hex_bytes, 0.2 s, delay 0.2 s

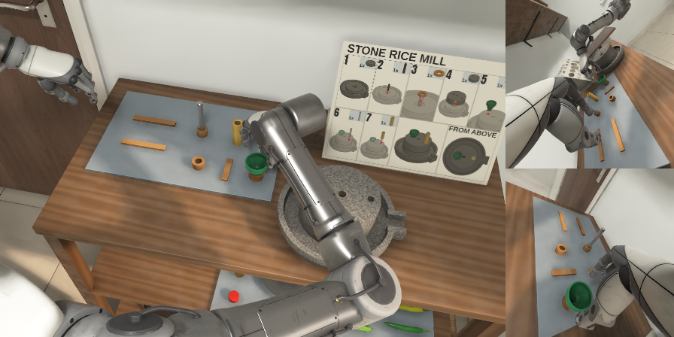R 32 839 719, 0 100 1, -61 -1 79, 46, tips 12 8 134, 16 94 135, 7 47 80, -11 43 71. L -362 716 763, 23 95 20, -97 22 9, 18, tips 15 -26 134, 17 -75 135, 7 -47 80, -11 -44 72. Camera 934, 2 78 63, 100 -2 0

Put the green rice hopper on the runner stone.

8018098917F37FB7FF9FF8068138008007DC800800800800800800800800800800800800800D1B800800800800800800800800800800800800
